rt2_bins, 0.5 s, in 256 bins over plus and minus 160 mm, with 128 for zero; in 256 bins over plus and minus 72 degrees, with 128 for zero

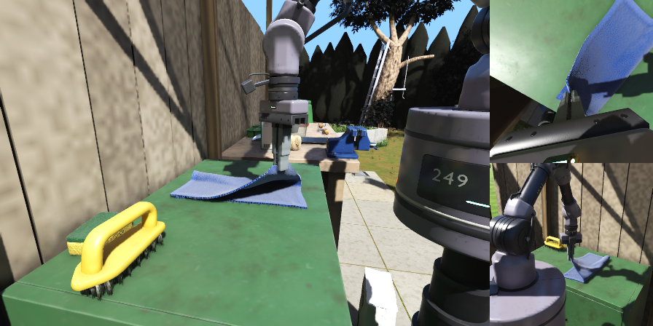R 367 -270 97, 0 0 -100, 1 -100 0, 4. Camera 727 156 251, -51 -82 -26, -85 53 -1

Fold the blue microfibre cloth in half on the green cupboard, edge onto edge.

0 118 136 124 128 128 129 255
